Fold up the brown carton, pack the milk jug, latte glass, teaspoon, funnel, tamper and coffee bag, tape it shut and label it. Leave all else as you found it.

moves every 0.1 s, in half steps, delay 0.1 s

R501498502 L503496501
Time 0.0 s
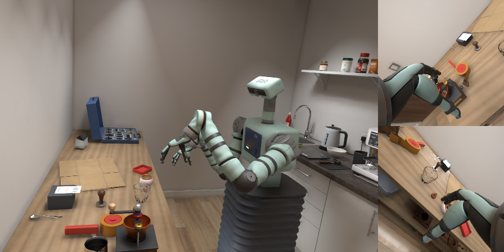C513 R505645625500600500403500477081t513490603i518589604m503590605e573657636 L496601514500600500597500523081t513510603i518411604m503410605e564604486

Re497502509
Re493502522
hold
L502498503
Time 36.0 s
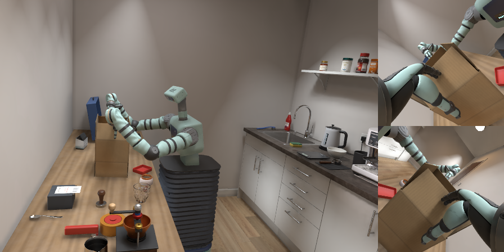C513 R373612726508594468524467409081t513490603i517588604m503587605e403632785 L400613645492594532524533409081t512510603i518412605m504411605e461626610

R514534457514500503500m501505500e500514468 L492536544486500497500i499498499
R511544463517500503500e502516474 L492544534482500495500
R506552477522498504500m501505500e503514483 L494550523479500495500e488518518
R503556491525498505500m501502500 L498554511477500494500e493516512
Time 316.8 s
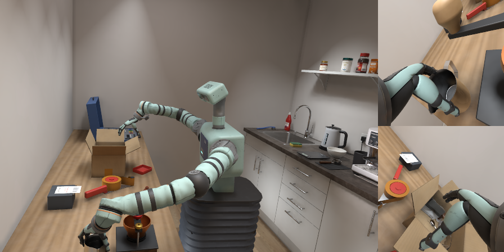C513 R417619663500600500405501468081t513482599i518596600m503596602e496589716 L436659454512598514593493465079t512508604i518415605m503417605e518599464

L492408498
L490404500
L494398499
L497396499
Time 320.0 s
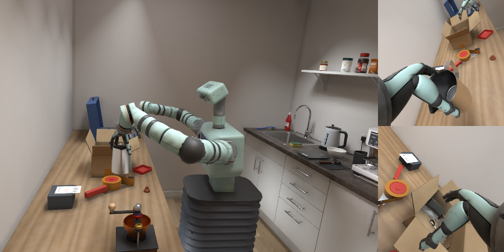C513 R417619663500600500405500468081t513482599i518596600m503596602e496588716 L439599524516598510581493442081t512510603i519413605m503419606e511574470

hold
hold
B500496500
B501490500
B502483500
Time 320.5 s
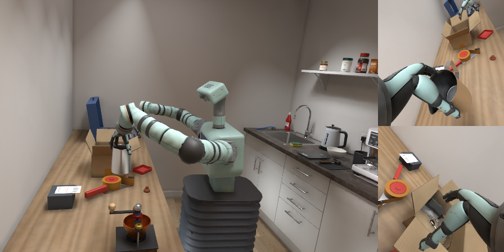C513 R417619663500600500405500468081t513482599i518596600m503596602e496588717 L439599524515598510581493442081t512510603i519413605m503419606e511574471

B503476500
B504469500
B505462499
B506456499
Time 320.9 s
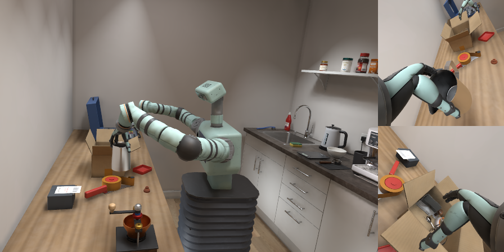C513 R414619676500600500405500468081t513482599i518596600m503596602e492589731 L435599536516598510581493442081t512510603i519413605m503419606e507574486

L502496503t501483504i498511503m500507500 B506452499
B507447500
B507442500
B507438499
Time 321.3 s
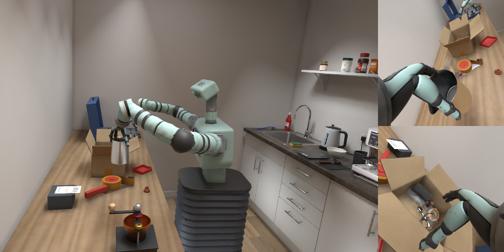C513 R408619698500600500405500468081t513482599i518596600m503596602e486588754 L429599558515598510581493442081t512513602i518413605m503419606e500574508

B508436499
B509434499
B509431499
B508431499
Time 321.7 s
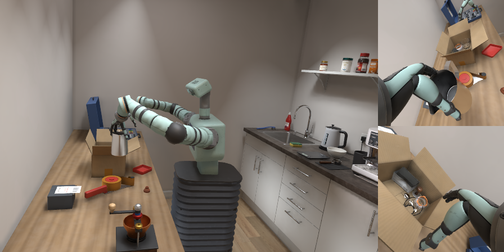C513 R400619727500600500405500469081t513482599i518596600m503596602e478588783 L421599588516598510581493441081t512513602i518413605m503419606e492574537

B508431499
B509431499
B509433500
B508435500
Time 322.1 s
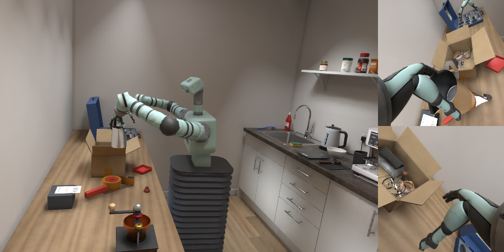C513 R393619754500600500405500469081t513482599i518596600m503596602e472588806 L413599615516598510581493441081t512513602i518413605m503419606e485574560

B507438499
B507442499
B507446499
B506450499
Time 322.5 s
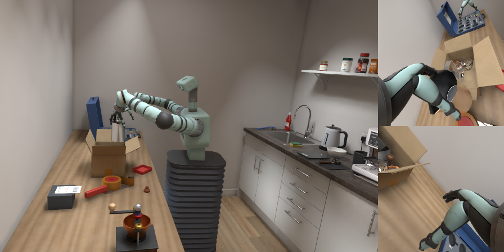C513 R384619785500600500405500469081t513482599i518596600m503596602e463588839 L404599645516598510581493441081t512513602i518413605m503419606e476574593

B506456500
B505461500
B504467499
B503474499
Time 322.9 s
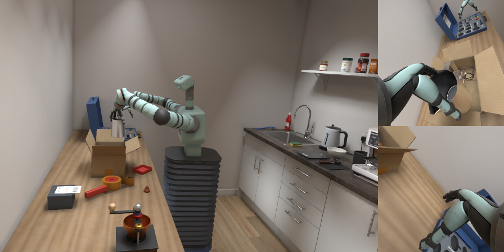C513 R380619802500600500405500469081t513482599i518596600m503596602e459588853 L400599662516598510580493441081t512513602i518413605m503419606e472574607

Lt500481504i499510502m501506500 B502482500
B502489500
B501495500
hold
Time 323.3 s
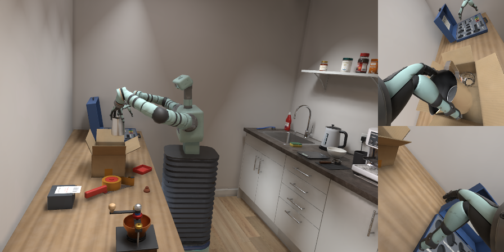C513 R378619811500600500405500469081t513482599i518596600m503596602e457588862 L397599671516598509580493441081t512511603i517413605m504420606e470574616

hold
hold
hold
hold
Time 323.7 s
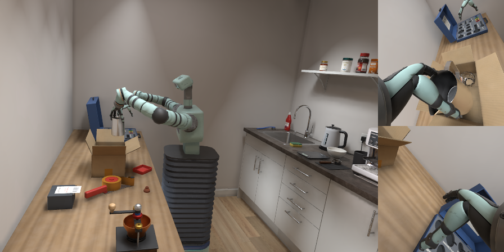C513 R378619810500600500405500469081t513482599i518596600m503596602e457588862 L397599670516598510580493441081t512511603i517414605m504420606e469574616

hold
hold
hold
L503528498
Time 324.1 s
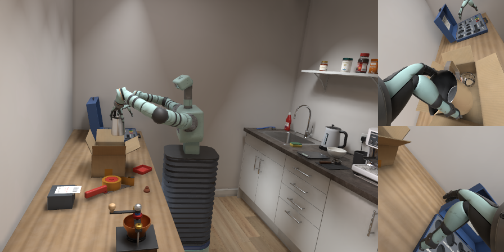C513 R378619810500600500405500469081t513482599i518596600m503596602e457588862 L397599671516598510580493441081t512511603i517414605m504420606e469574616

L504560499
L506570498
L506568498
L504560499
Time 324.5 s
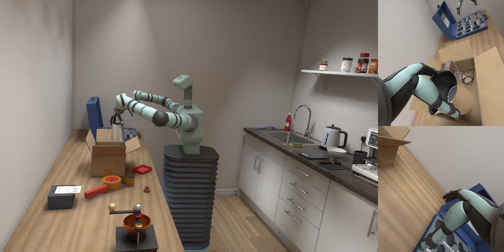C513 R378619810500600500405500469081t513482599i518596600m503596602e457588862 L398612671516598510580493441081t512511603i517414605m504420606e471581614

L504550499
L504536499
L504520499
L503506501
